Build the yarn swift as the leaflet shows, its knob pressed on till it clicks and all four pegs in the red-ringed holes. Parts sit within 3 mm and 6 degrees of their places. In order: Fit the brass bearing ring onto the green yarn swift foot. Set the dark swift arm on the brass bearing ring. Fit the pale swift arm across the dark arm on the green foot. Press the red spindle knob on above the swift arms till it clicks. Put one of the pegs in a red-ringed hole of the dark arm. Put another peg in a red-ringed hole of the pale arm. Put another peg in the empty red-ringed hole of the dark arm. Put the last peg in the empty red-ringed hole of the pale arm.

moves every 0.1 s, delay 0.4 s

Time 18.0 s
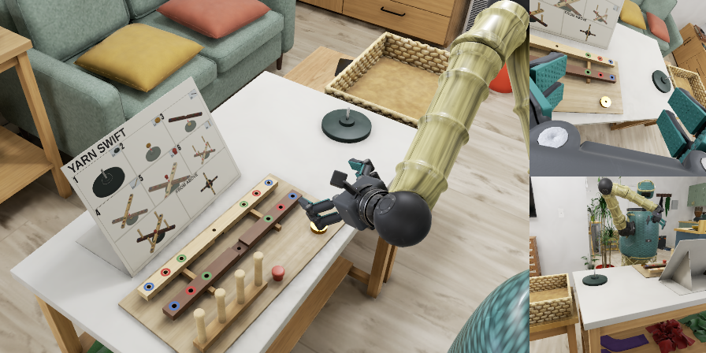C543 R535688442464550579578470555112e620618490

hold
B502500494
B507500480
B514500463
B519499449
R501500502 B522499440
B522499439
B520499445
B516499458
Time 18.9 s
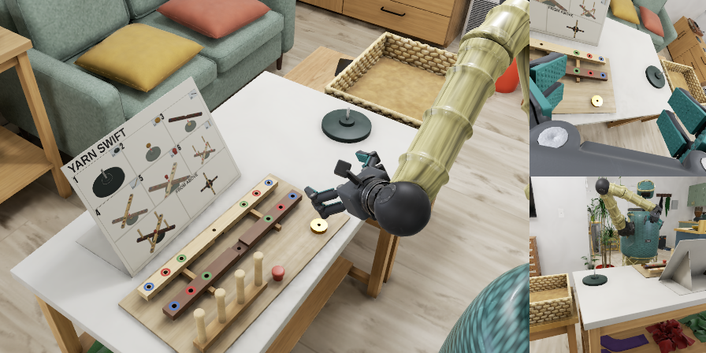C543 R542688454472550582583470547112e631618493

B510500476
R499500498
R498500498
hold
hold
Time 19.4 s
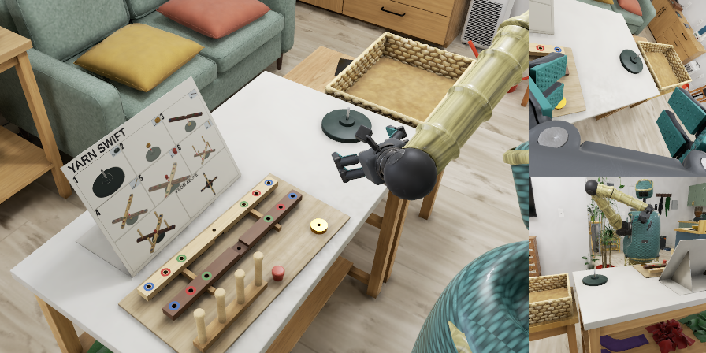C543 R556688472486550586590471532112e651619496

R500500500
hold
hold
hold
hold
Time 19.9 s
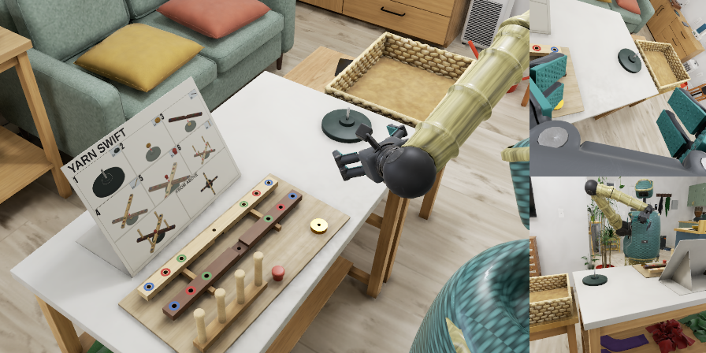C543 R556688472486550586590470532112e651618496

R494506503498498501500e503497497
R488514507497495501500e506496497
R482521512495491502500e507509507
R478528514493489503500
R476532516491487503500
R476533515491486502500
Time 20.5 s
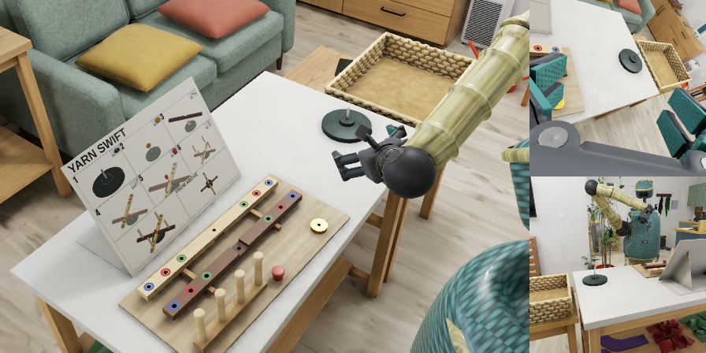C543 R554690473484551584590472534112e651617495

R478533513491486502500
R480534511491486502460
R483534509490485501460
R487535506490485501460
R492534502490485500460
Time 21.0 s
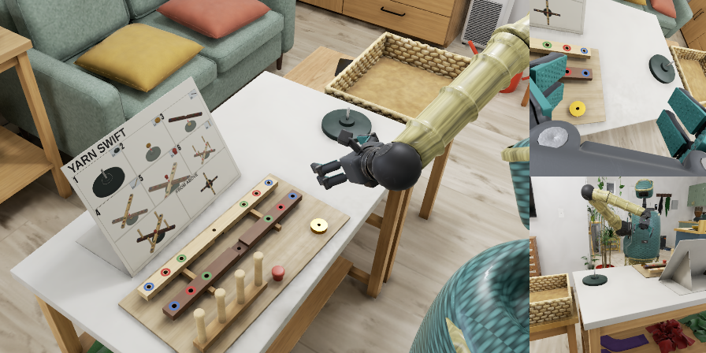C543 R542705481466561572581480555112e656633506

R496534499491485500500e523537514
R498533497491486499500
R499531497492488499500
R499524498495491500500
R500518498497494500500
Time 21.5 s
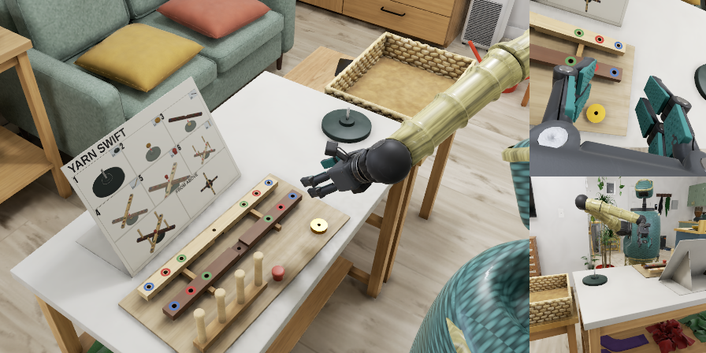C543 R535723484450571549564492576059e665651515

R501509499
hold
hold
R501511499
R502523500
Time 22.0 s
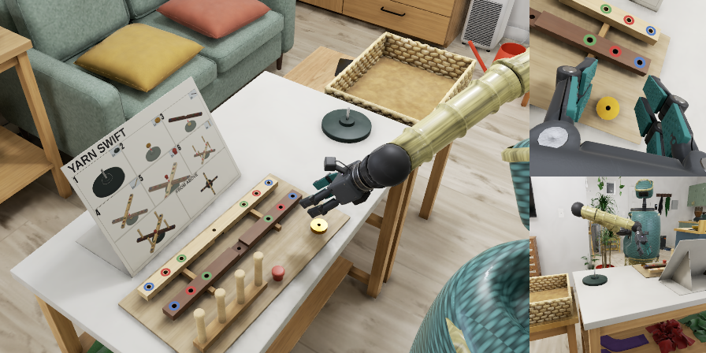C543 R535736483444576534551499586059e670659518

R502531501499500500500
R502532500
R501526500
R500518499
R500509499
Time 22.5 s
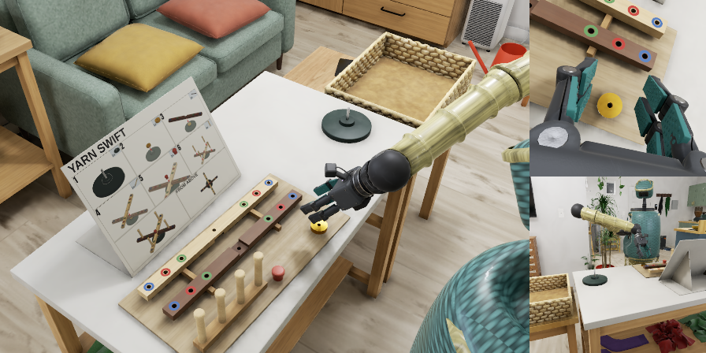C543 R536743483444576533550500586059e669665520

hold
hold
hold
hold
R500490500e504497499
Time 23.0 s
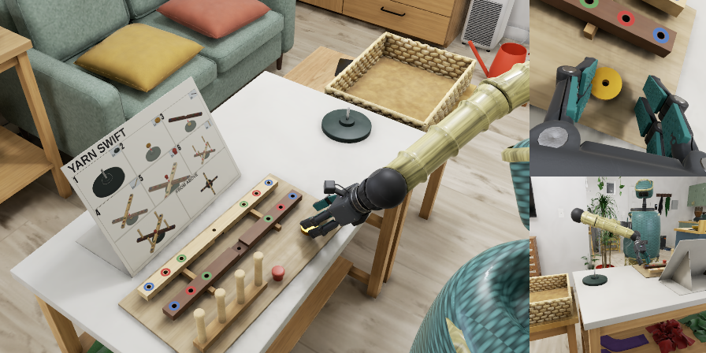C543 R536753483444576532550500586059e667670522

R498479500
R488471498501503500500
R475469495501507500500
R466477492500510500500
R464488491500511501500
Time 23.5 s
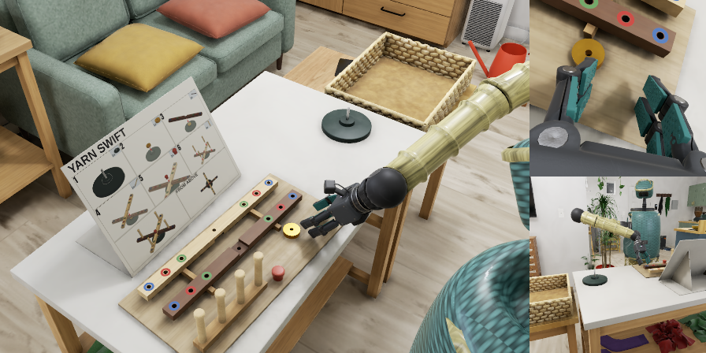C543 R536751484444576532550500586059e668668521

R473498494501508501500
R484504497501505500500
R494505499
hold
R500500500
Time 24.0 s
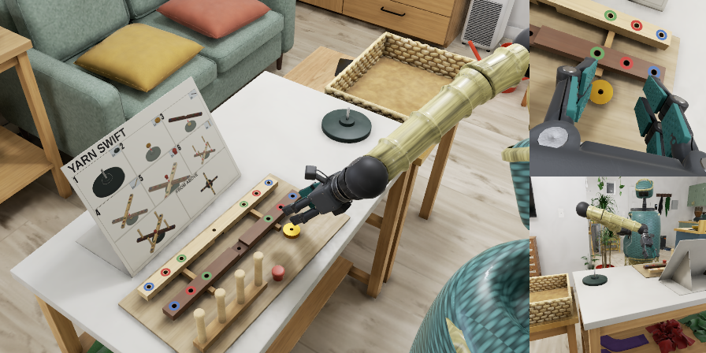C543 R522739480449576541562501578059e646658520

hold
R500501499
R500509499
R500517499
R500522500
R500522500
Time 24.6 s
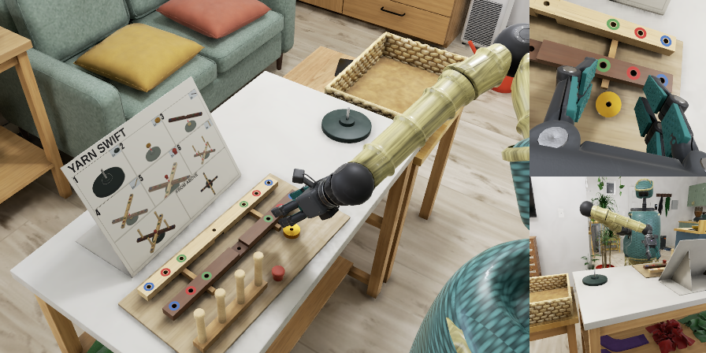C543 R519741480450576542565500576059e642659520

R500519499
R500513499
R500507499
R500502500
hold
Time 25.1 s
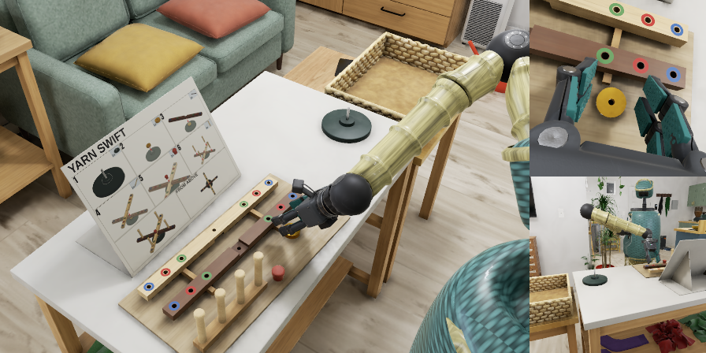C543 R519751480450576542565500576059e639665522

hold
R500499500500500501471
hold
R500500499500500500500
Re500504501
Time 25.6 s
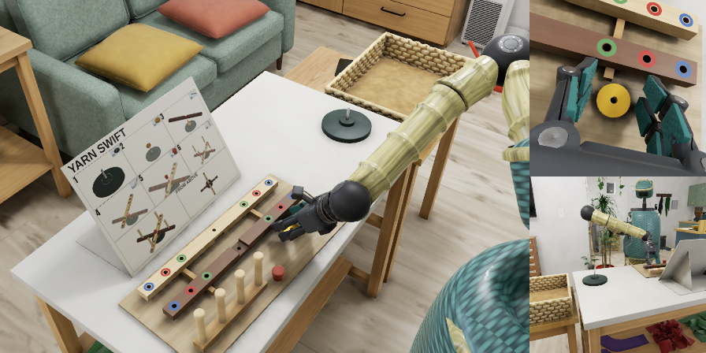C543 R519753480450576542565500576059e639666522

R499498499
R500489500
R500478502
R505469510500501500500
R512467522
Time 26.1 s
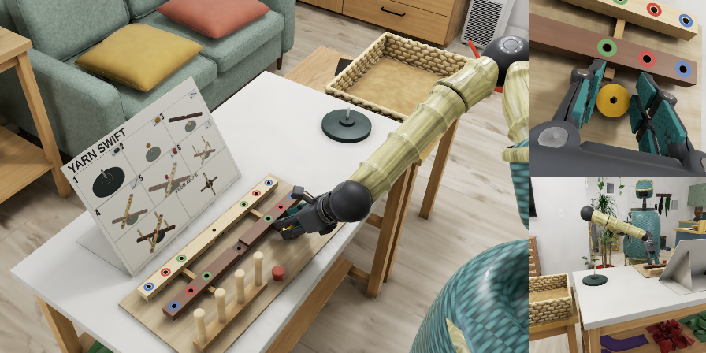C543 R519753480450575542565500576041e639667522

R519473535500502500500
R523482544500503500500
R525489548500503500500
R525493548500503500500
R525494548501503500500e545512496
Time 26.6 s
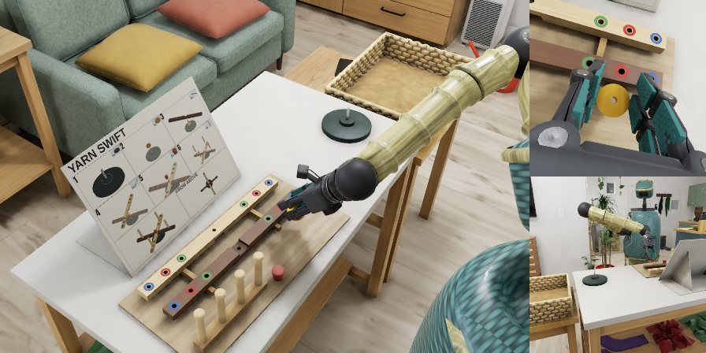C543 R523740486450575543565500576041e648660520

R525494548501503499500
R526495549500504499500
R525495549500504500500
R525495549500503500500
R526495548500503500500
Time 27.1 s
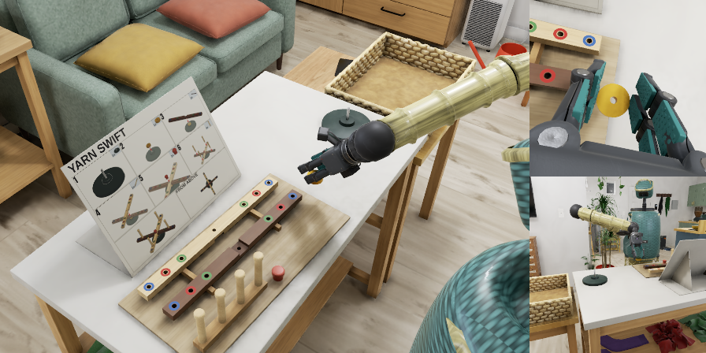C543 R538735515453575546570500572041e678664517

R526494548501503500500
R525494548501503500500e525511493
R525495548500503500500e522510493
R525496548500503500500e518509494
R524496546501503500500e514508495
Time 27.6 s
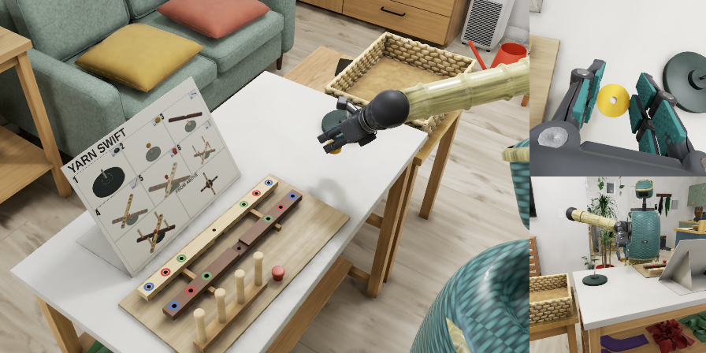C543 R552732541455575548574500568041e696668513

R522497542501503500500e512507496
R517498533501503500500
R513499524
R508500515
R504501508500501500500
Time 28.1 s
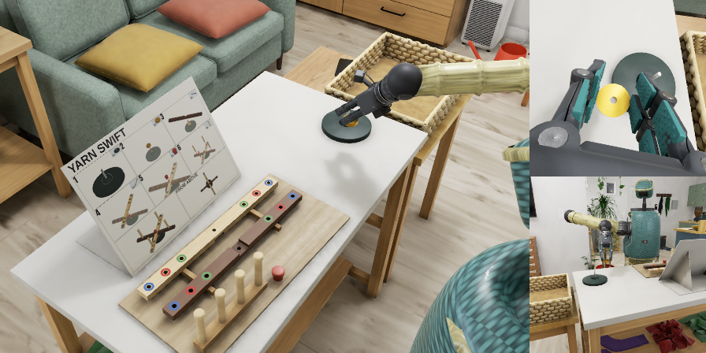C543 R564731564458576550577500564041e704672510

R502501504
R501501502
R500500500
hold
hold
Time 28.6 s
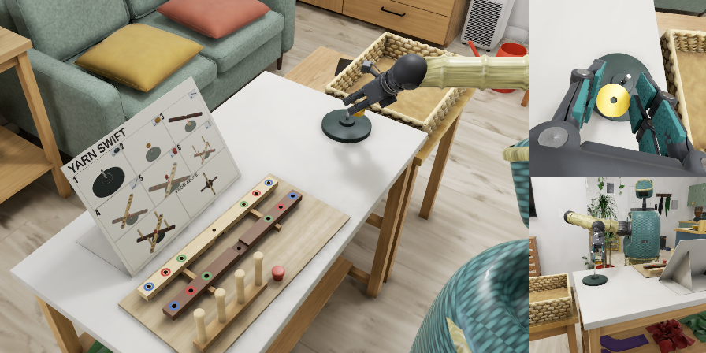C543 R569731575459575552579500562041e707674509

hold
hold
R499499499
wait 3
R497499508
R494500517
R491502523500500499500
R492503523
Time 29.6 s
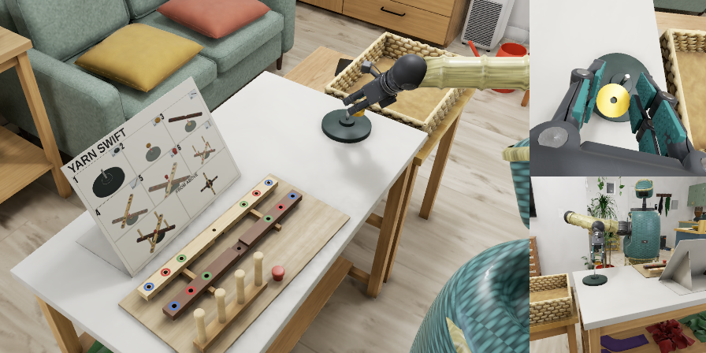C543 R569731575459575552579500562041e707674509

R493504518
R496506512
R498507505
R499507501
R500506499
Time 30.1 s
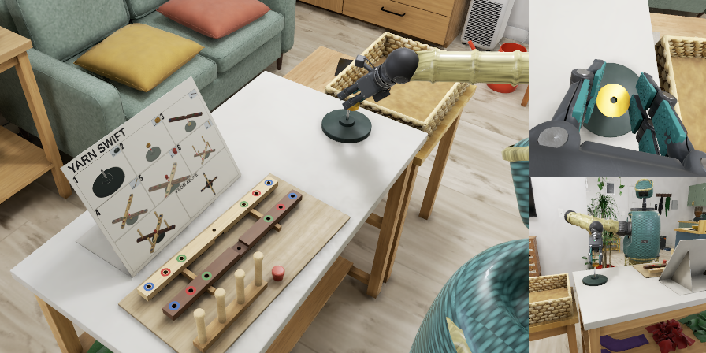C543 R566732584460576551578500562041e701673512

R500505499
R500503499
hold
hold
hold
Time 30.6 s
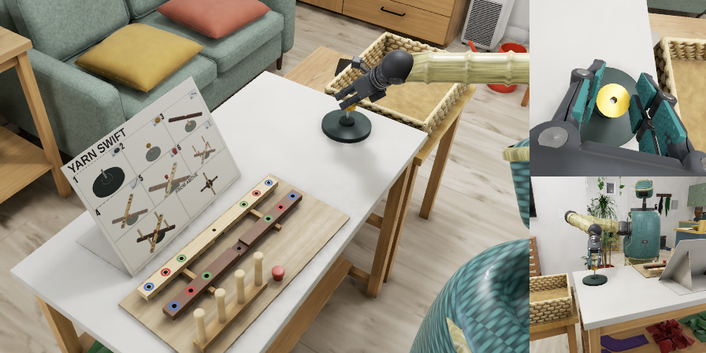C543 R565736587460576552579499562041e699674513

R500507499
R500515499
R500519500
R499518500500499500500
R499514499
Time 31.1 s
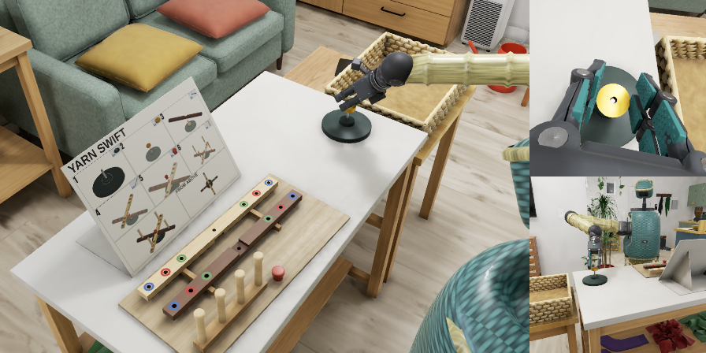C543 R565738587460576552579499562041e699675513

R500509499e501507501
R500504499
hold
R500500499
hold
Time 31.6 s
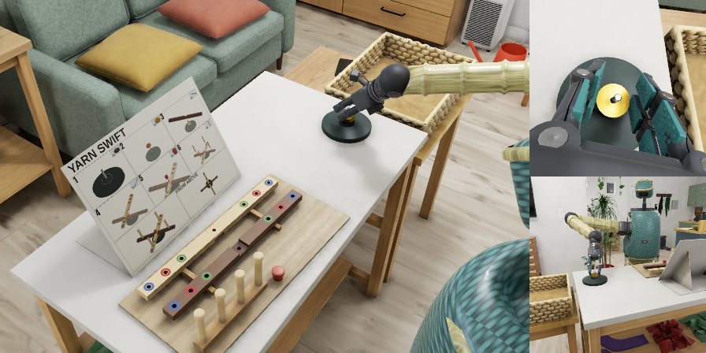C543 R565747587459576551578499563041e698678515

R500500499500500500517
hold
hold
hold
R499498500
R499489500
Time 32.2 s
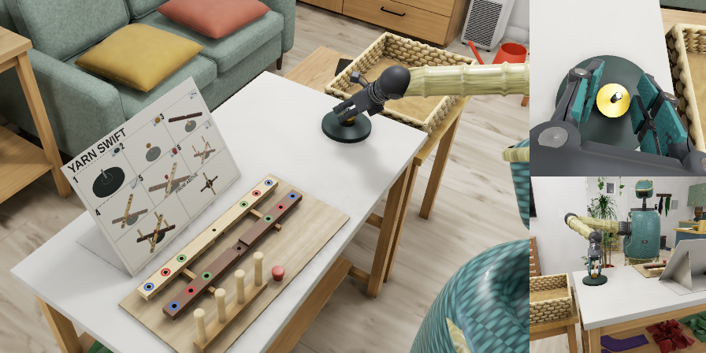C543 R565747587459576551578500562058e698679514

R499478498
R496468489500496500500
R490466478500491500500
R485476466500487500500
R481488457500483500500
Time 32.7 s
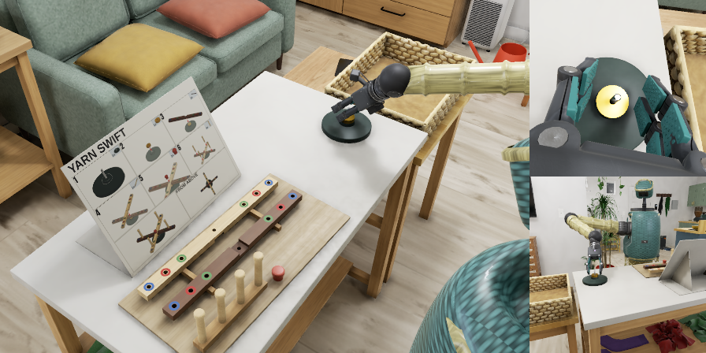C543 R565743587459576551578500562058e699677514

R479495453500481500500
R479497452500481501500
R479499452500481501500e503505500
R480501452500480501500
R479503452499480500500
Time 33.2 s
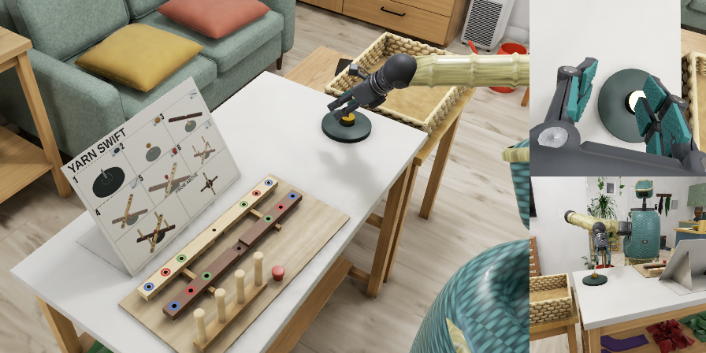C543 R557732568448575540560499580058e702673512

R478502452499480500500
R477502453500481501500
R476502454500481501500
R475503455499480501500
R474502456499480501494e479507510
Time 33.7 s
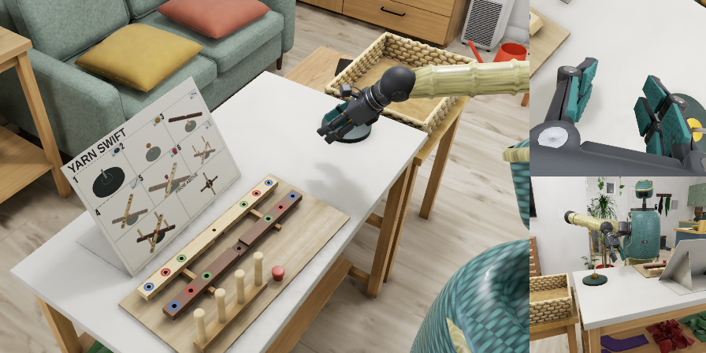C543 R546733543437575519529499596058e700674513

R474502456499480500500
R474503456499480500500
R472503457500480501500
R471502459500481501500
R470502460499481501500
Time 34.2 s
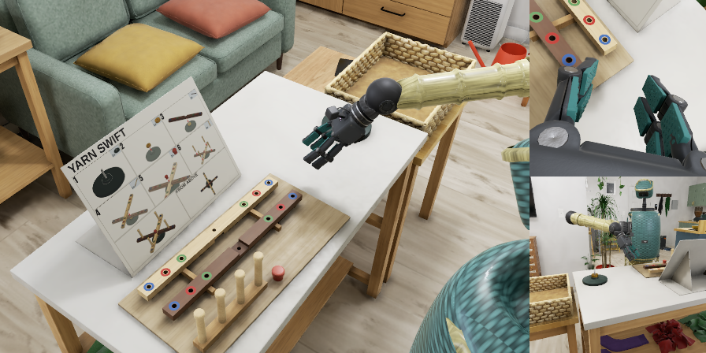C543 R533734519434575496494500600052e691675517

R469502460499481501500
R469503461499481501500
R469503461499481501500
R469503461499481500500
R470503462500481501500
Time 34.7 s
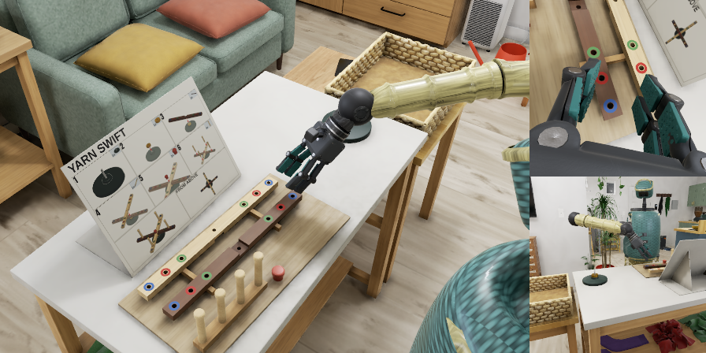C543 R517735497439574473459500591052e672678523

R472504465500483501500
R476505469499485500500
R482505477499489500500
R489506486500493501500
R495503493500497501500
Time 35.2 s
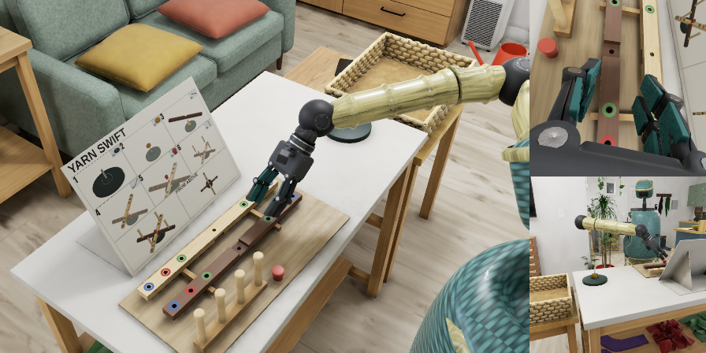C543 R501737477451574453431500572052e648684526

hold
R500500500500500500500
R500500500
R500501500
R499509500
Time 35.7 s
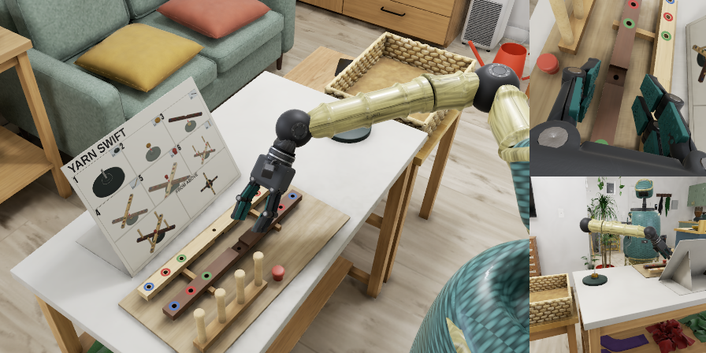C543 R496739470457573447422500563052e638688526

R499518500
R499523500500499500500
R500523500
R500520499
R500514499
R500507499
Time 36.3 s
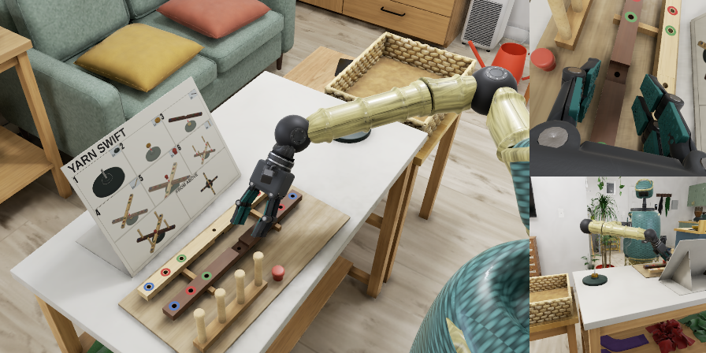C543 R495744470457573447422500563052e638690527

hold
R500500500
hold
hold
hold
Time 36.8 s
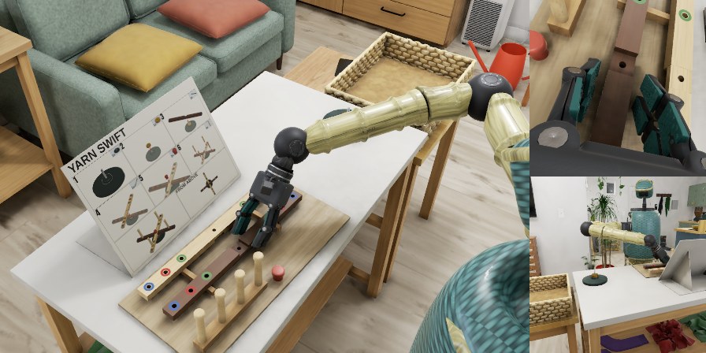C543 R495752470457573447422500562052e637694527

R500500500
hold
hold
R500500500500500500468
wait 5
R500494500
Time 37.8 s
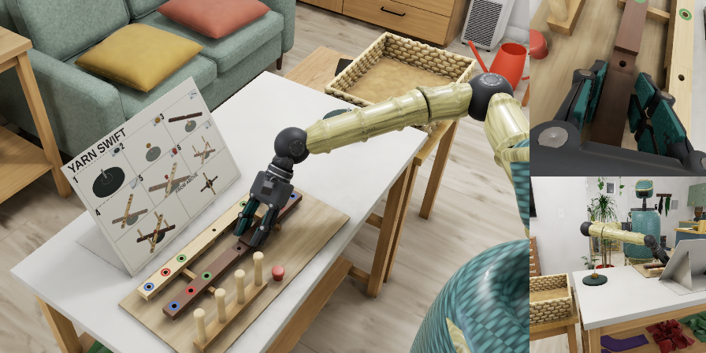C543 R495752470457573447422500562032e637695527

R500484500
R508476504500503500500
R521472513500509500500
R534475522500513500500
R541482527499515500500
R543489528499516500500
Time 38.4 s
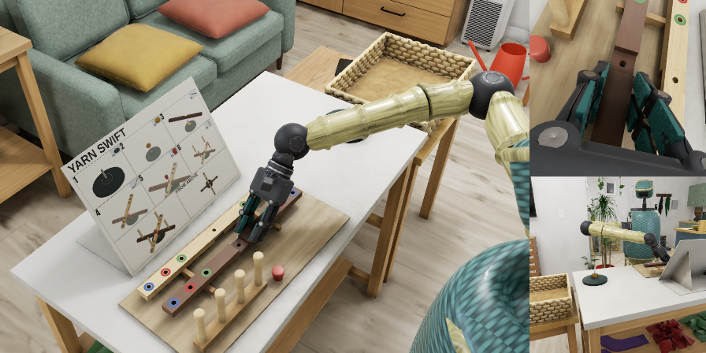C543 R496748470457573447422500563031e637693527

R544493529500517500500
R544494529500517500500
R544495529500517500500
R543496531500518499500
R541496534500518499500
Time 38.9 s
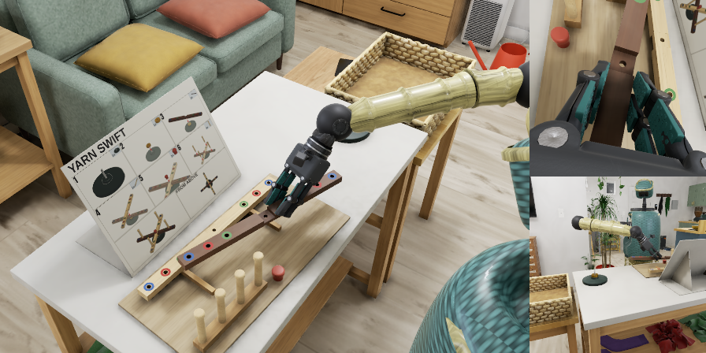C543 R518738485443573462444500583031e669683524

R538496536500518499500
R536497538500518500500
R534496540500518500500
R532496542500518499500
R529496544501518499500
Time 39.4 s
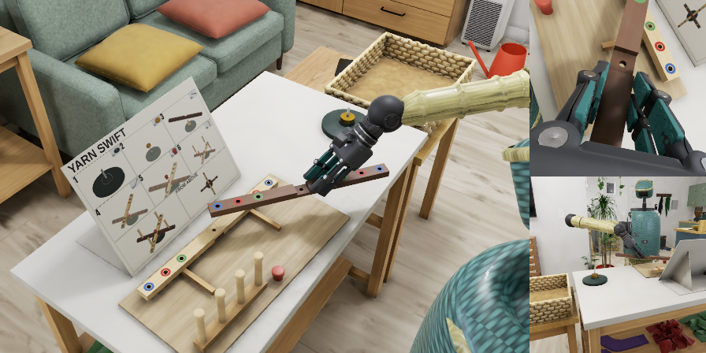C543 R540736503434573483475500597031e698680515

R526496546501518500500e523507487
R524496548501518500500e517507490
R522496550500518499500
R521496550500518499500
R520497550501519500500
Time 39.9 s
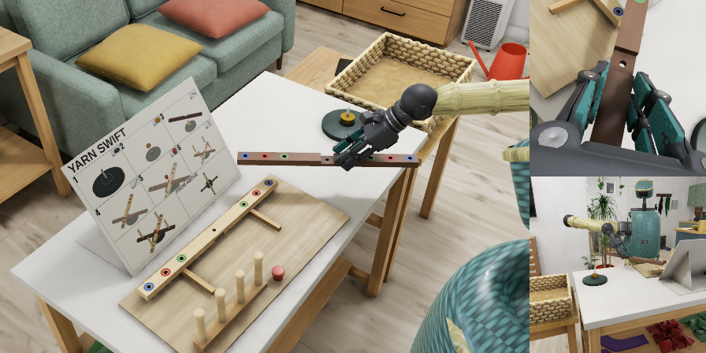C543 R558734526432573506509500600031e716683506

R519497549501518500500
R517498546501516499500
R514499539501513499500
R511500529501510500500
R507500519501507500500
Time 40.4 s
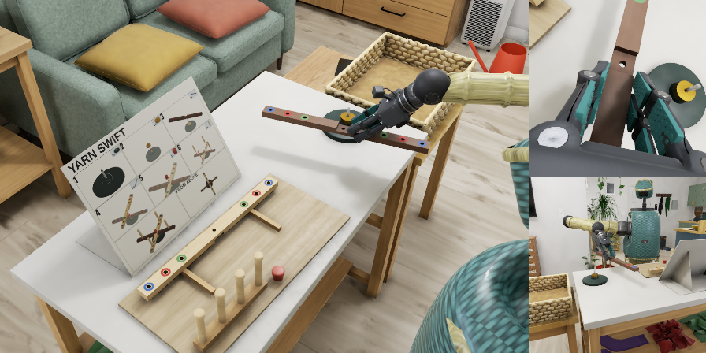C543 R570733552438573528541501591031e721684503

R504501512501505500500
R501501507
R500501503500501500500
R500501501500501500500
hold
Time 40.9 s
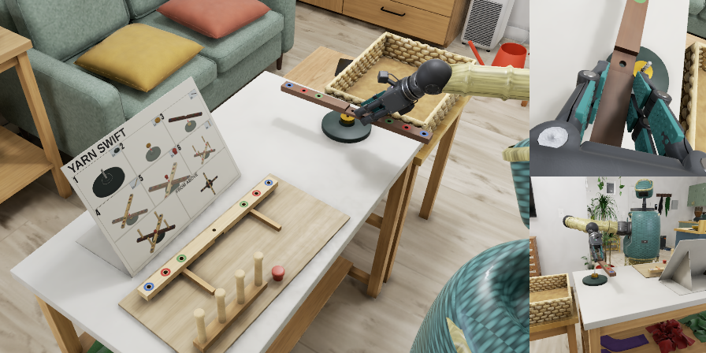C543 R575733567444573538557500582031e721683503

hold
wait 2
R499499508501500500500
R498500517
R498501523e491502506
R498501524
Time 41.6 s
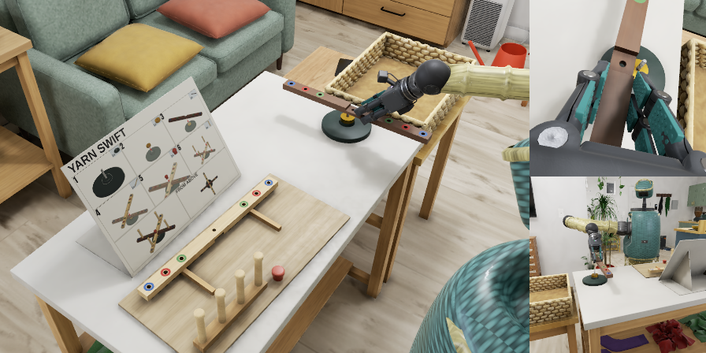C543 R576734568445574539558500582031e720683503

R499503519
R499505511
R499507505
R500506501
R500506499
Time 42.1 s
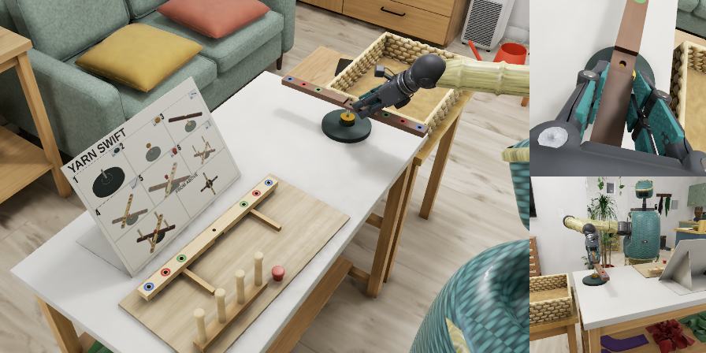C543 R575735578445574539558500582031e716683506

R500506499
hold
hold
hold
hold
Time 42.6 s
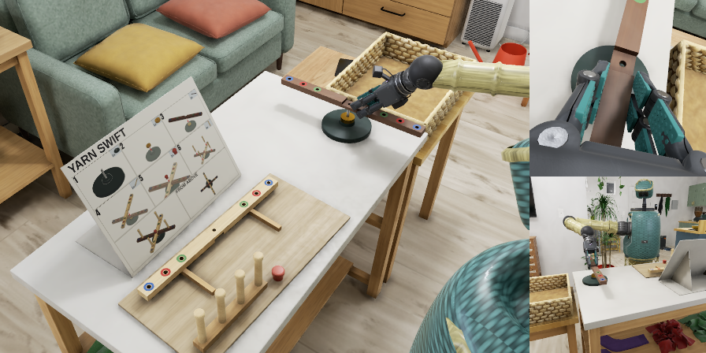C543 R575739580445573540558500582031e715684507

hold
R500505499
R500511499
R500513499
R500512499
R500509499
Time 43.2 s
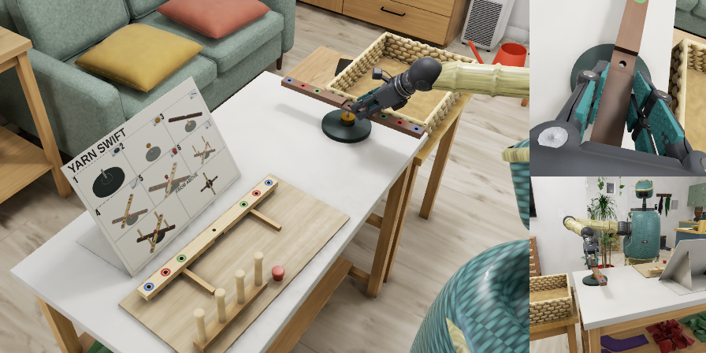C543 R575740580445573540558499582031e715685507

R499506499
R499502499
hold
hold
R500499500500500500520
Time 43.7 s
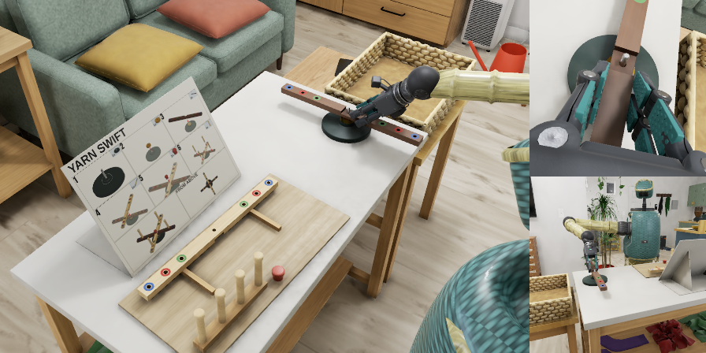C543 R575747580445573539558500582031e715686507

hold
hold
hold
hold
hold
R500494499
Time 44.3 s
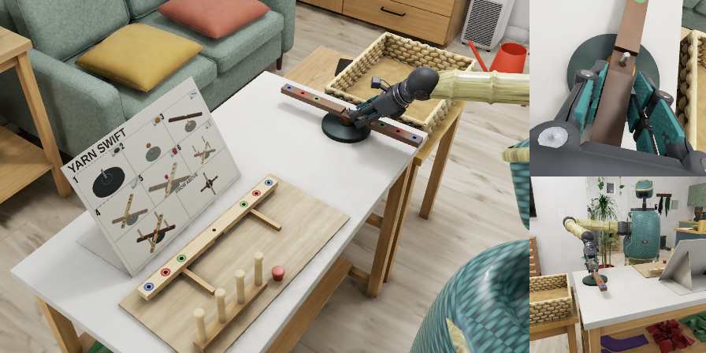C543 R575747580445573540558500582052e715686507

R500484499
R494475494500498500500
R486470486500494500500
R476474476500490500500
R468483467500486500500
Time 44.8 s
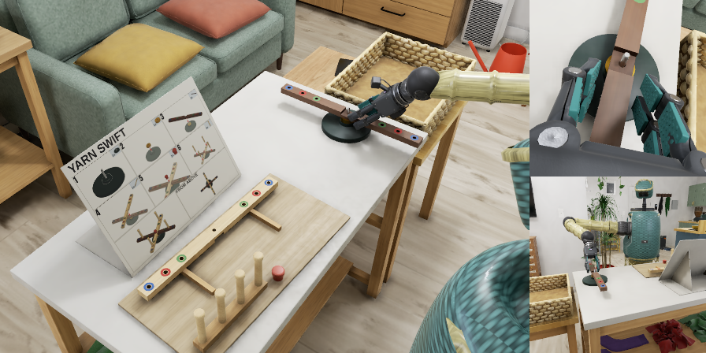C543 R575745580445573540558500582052e715685507

R462493462500483500500e484498509
R460497461500482501500
R461500460500482501500
R462500460500482501500
R462502460500483500500
